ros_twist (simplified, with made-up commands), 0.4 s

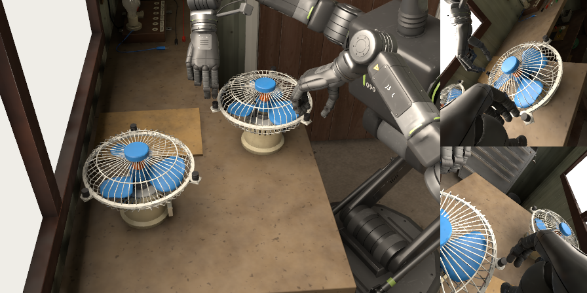R 512 -177 1003, 0 1 -100, 50 87 0, 31, tips 14 24 124, 24 69 125, 7 70 125, -10 40 66, -21 39 60. L 347 24 1008, 0 0 -100, -50 87 0, 29, tips 15 -25 125, 21 -69 125, 4 -69 125, -12 -70 121, -27 -72 109. Base. Camera 997 760 1698, -37 -67 -64, -87 48 -1

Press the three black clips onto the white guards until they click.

right_twist: {linear: {x: 0.000, y: 0.002, z: 0.001}, angular: {x: 0.00, y: 0.00, z: 0.00}}
right_gripper: {position: 0.031}
right_thumb: {thumb_x: 0.000, thumb_y: 0.000, thumb_z: 0.000}
right_index: {index_x: 0.000, index_y: 0.000, index_z: 0.000}
right_middle: {middle_x: 0.000, middle_y: 0.000, middle_z: 0.000}
right_ring: {ring_x: 0.000, ring_y: 0.000, ring_z: 0.000}
right_little: {little_x: 0.000, little_y: 0.000, little_z: 0.000}
left_twist: {linear: {x: 0.000, y: 0.001, z: -0.001}, angular: {x: 0.00, y: 0.00, z: 0.00}}
left_gripper: {position: 0.030}
left_thumb: {thumb_x: 0.000, thumb_y: 0.000, thumb_z: 0.000}
left_index: {index_x: 0.000, index_y: 0.000, index_z: 0.000}
left_middle: {middle_x: 0.000, middle_y: 0.000, middle_z: 0.000}
left_ring: {ring_x: 0.000, ring_y: 0.000, ring_z: 0.000}
left_little: {little_x: 0.000, little_y: 0.000, little_z: 0.000}
cmd_vel: {linear: {x: 0.000, y: 0.000}, angular: {z: 0.000}}
